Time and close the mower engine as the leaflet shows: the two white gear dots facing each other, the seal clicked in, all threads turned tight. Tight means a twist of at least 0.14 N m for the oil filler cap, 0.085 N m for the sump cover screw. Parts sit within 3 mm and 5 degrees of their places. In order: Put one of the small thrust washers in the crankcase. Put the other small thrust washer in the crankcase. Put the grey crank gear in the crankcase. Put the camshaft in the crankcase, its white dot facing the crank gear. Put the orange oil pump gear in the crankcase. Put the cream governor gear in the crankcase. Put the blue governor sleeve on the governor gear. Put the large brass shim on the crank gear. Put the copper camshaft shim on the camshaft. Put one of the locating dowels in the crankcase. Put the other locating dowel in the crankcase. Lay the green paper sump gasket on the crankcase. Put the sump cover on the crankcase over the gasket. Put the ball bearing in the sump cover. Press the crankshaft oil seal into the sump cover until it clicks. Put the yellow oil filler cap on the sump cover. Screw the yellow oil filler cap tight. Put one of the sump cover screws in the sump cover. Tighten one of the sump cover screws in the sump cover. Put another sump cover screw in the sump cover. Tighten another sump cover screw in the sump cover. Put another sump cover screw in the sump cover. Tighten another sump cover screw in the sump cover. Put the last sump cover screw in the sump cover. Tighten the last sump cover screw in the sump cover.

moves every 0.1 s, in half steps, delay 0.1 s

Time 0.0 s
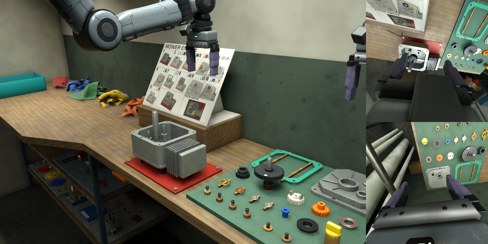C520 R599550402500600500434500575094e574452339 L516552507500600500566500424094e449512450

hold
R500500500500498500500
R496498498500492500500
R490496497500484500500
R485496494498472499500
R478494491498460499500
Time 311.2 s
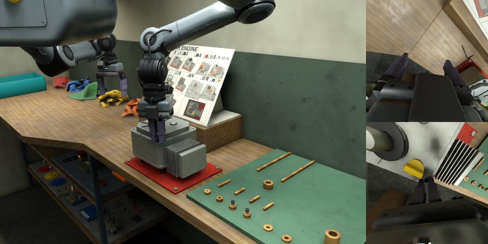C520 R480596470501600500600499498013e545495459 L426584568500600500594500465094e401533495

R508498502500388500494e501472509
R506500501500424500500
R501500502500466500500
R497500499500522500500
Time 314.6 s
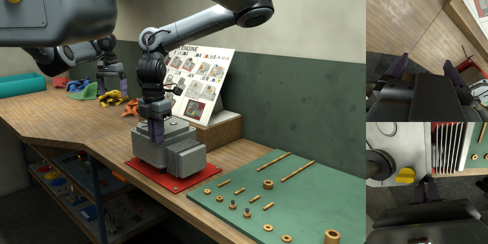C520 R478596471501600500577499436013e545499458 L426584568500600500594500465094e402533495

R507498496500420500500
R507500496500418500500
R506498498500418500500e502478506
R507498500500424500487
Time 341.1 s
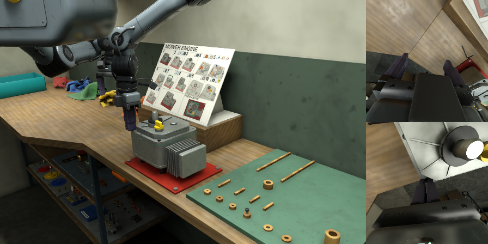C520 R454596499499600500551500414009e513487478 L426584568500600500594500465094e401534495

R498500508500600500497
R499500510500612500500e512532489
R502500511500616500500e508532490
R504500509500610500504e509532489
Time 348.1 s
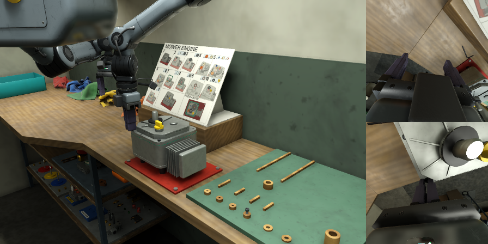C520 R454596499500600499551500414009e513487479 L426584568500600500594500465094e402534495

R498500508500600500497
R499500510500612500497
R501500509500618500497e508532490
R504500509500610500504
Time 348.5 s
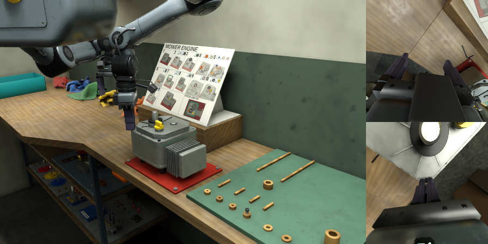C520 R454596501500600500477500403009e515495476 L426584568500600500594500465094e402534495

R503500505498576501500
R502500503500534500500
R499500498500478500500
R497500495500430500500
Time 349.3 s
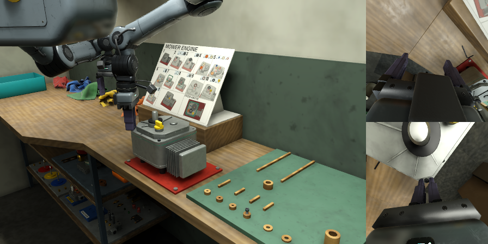C520 R454596500500600500509500400013e514490478 L426584568500600500594500465094e401534495

R503498493500422500500e494472506
R501498497500466500500
R499500503500524500500
R498500504500572500500
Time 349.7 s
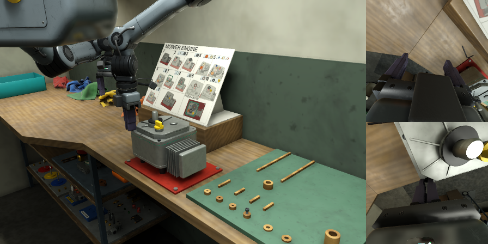C520 R454596499500600500551500414009e513487479 L426584568500600500594500465094e402534495

R498500508500600500500
R499500510498612501497e512532489
R502500511500616500497e511534488
R504500509500610500504e511532488
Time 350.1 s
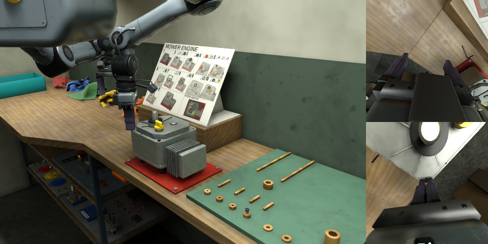C520 R454596501499600500477499403009e515495476 L426584568500600500594500465094e402534495

R504500507500578500500
R502500503500540500500
R501500502500516500500
hold
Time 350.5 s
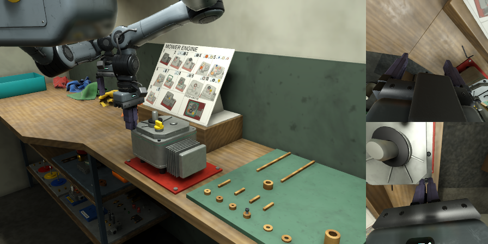C520 R454596502499600500434500425013e516498475 L426584568500600500594500465094e401533495

hold
hold
R500500500
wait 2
R498500497500462500500
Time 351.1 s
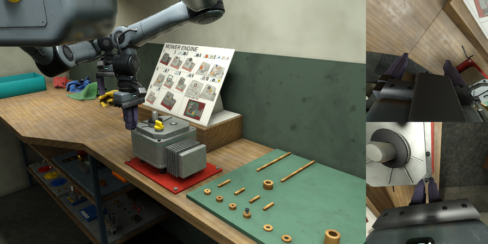C520 R454596502499600500433500426013e516498475 L426584568500600500594500465094e401533495

R496500493500420500500
R496500491500398500500e491470511
R499500491500388500500e492458513
R502500492500384500500
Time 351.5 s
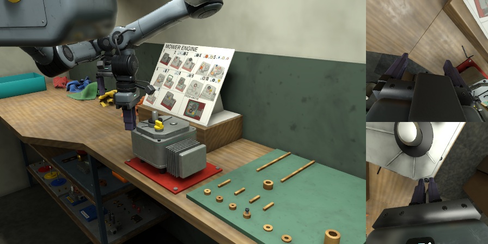C520 R454596500499600500498500400013e514492477 L426584568500600500594500465094e401534495

R501500490500390500494
R502500492500424500500
R502500496500466500500
R501498502500522500500
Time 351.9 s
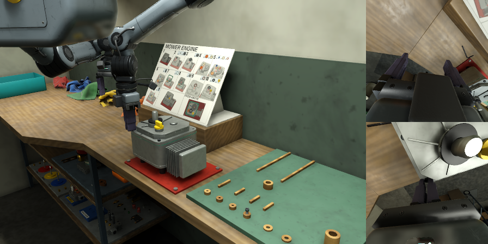C520 R454596499500600500553500415009e513487479 L426584568500600500594500465094e402534495

R499500506500570500500e502520496
R498498508500600500497
R499498510498612501497
R502498511498616501497
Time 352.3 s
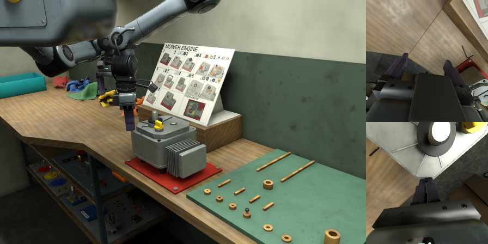C520 R454596500499600500489499401009e515493477 L426584568500600500594500465094e401533495

R504498509500612500504e508528490
R504498507500578500500
R504498502500534500500
R501498497500478500500
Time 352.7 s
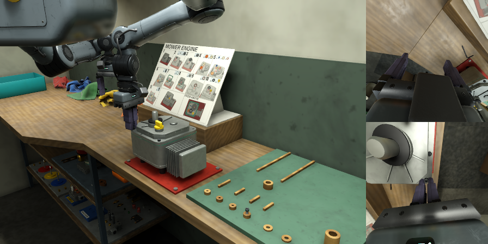C520 R455596502499600500436500423013e516497475 L426584568500600500594500465094e401533495

R496500493500430500500
R494502492500400500500
R497500492500386500500e486462514
R501500490500384500500e486458514
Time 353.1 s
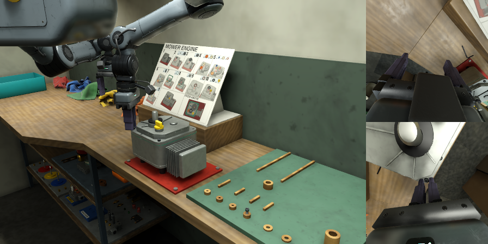C520 R454596500499600499499499400013e514492477 L426584568500600500594500465094e401534495

R503500491500390500494e486462512
R503500493500424500500
R501500497500466500500
R498500501500522500500
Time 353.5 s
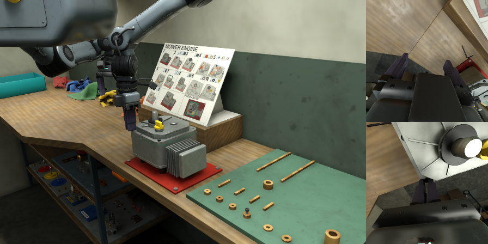C520 R454596499500600499553499415009e512486479 L426584568500600500594500465094e402534495

R498500504500570500500
R498500508500600500500
R499500510500612500497e512532489
R502500511500618500500e509532489
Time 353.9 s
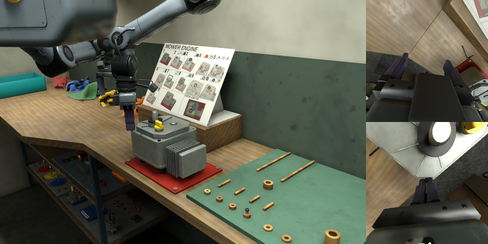C520 R454596500500600500488500401008e515493477 L426584568500600500594500465094e402534495

R504500509500610500504e511532488
R503500505500578500500e511520491
R502500503500534500500
R499500498500476500500
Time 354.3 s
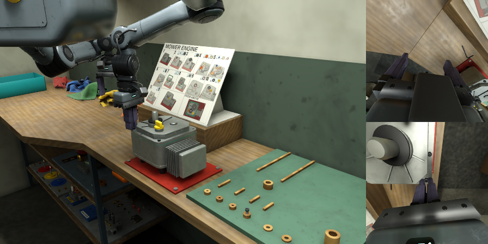C520 R454596502500600500436500423008e516497475 L426584568500600500594500465094e401533495

R497500495500430500500
R497500492500402500500
R499498491500388500500
R501498490500382500500e489460512
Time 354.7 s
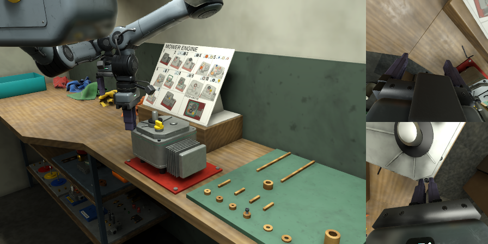C520 R454596500500600500498500400012e515492477 L426584568500600500594500465094e401534495

R501500490500388500494e485460513
R503500493500422500500e487474509
R502500496500466500500
R499500503500524500500
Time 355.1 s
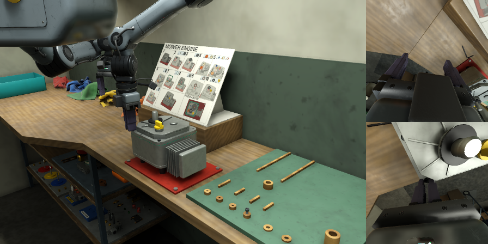C520 R454596499500600500553500415009e512486479 L426584568500600500594500465094e401533495

R498500504500572500500
R498500508498600501500
R499500510498612501497e512532489
R502500511500618500500e512528489
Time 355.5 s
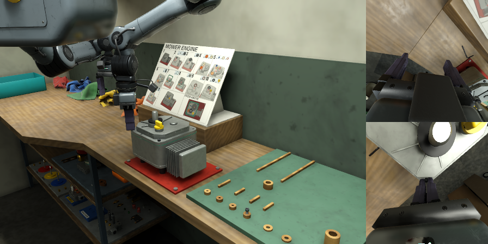C520 R454596500499600499489499401008e515493477 L426584568500600500594500465094e401534495

R504500509500612500504
R504500507500576500500
R502500503500540500500
R501500502500516500500
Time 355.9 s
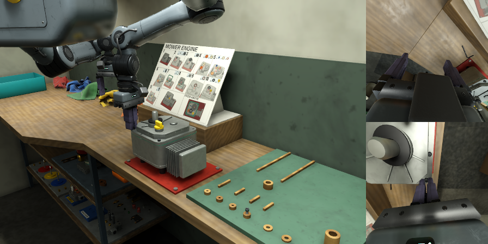C520 R454596502499600500435499424012e516498475 L426584568500600500594500465094e402534495

hold
hold
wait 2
R498500497500462500500
R497500495500422500500
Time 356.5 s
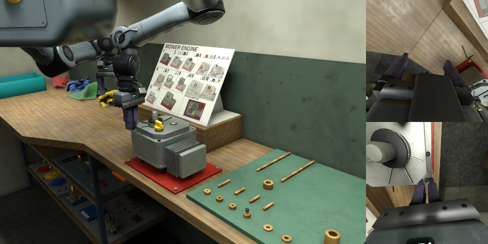C520 R454596502499600500436499423012e516497475 L426584568500600500594500465094e402534495

R497500492500398500500e489466512
R498500489500388500500e487460513
R501498490500384500500e491462511
R501500490500390500495e488466511
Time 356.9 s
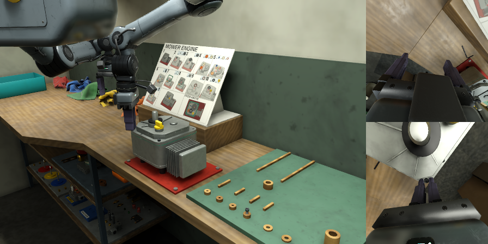C520 R454596500500600499509499400012e514490478 L426584568500600500594500465094e401534495

R503500493500422500500
R503500498500466500500
R499500503500524500500
R496500505500572500500
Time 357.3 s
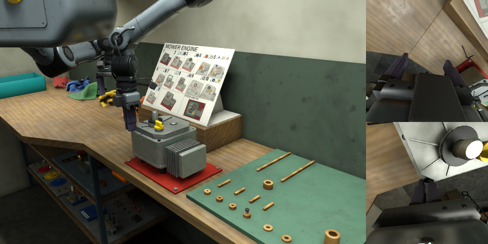C520 R454596499500600499551499414010e513488478 L426584568500600500594500465094e402534495

R497500507500598500497
R498500508500612500500e508534490
R501500509500618500497
R503500508500610500504
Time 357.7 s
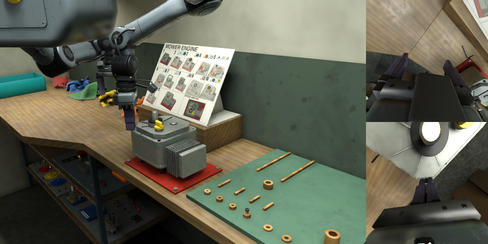C520 R454596501500600499477500403009e515495476 L426584568500600500594500465094e401533495

R502500506498578501500
R502500503498534501500
R499500498500478500500e496488505
R497500495500430500500
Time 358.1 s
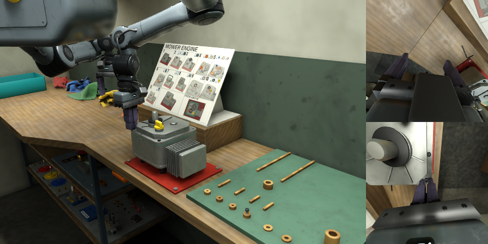C520 R454596501500600499438499422013e516497475 L426584568500600500594500465094e401533495

R496498493500400500500
R499500491500388500500e489464512
R501500490500384500500e489460512
R502500492501390502494e492460510
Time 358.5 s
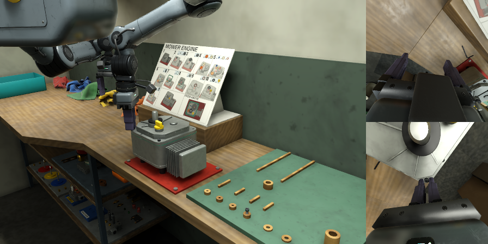C520 R454596500500600499509499400013e513490478 L426584568500600500594500465094e401534495

R503500493500422500500
R502500496500466500500
R498500501500524500500
R498500504500572500500
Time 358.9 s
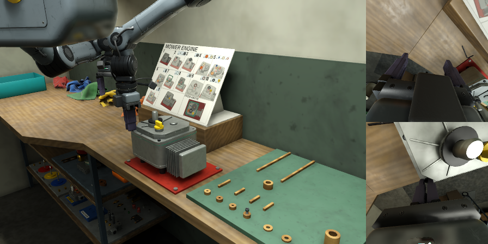C520 R454596499501600500551499414009e512487479 L426584568500600500594500465094e402534495

R497500507498600501500
R498500508498612501497
R501500509500616500497e509534489
R503500508500610500504e508528490
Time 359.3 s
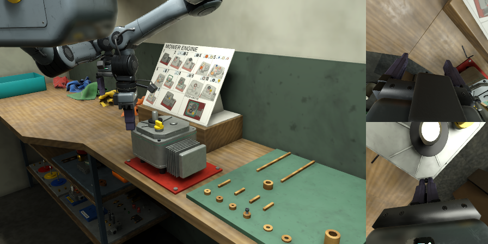C520 R454596500500600499477499403009e515495476 L426584568500600500594500465094e402534495

R502500506500578500500
R502500503500534500500
R499500498500478500500
R497500495500430500500
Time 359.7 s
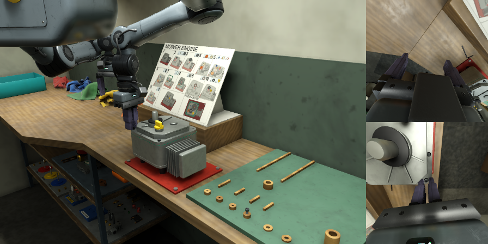C520 R454596501500600499438499421013e516497475 L426584568500600500594500465094e401533495

R496500493500400500500e491468511
R499500491500388500500e489464512
R501498490500384500500e491462511
R501500490500390500494e488462511
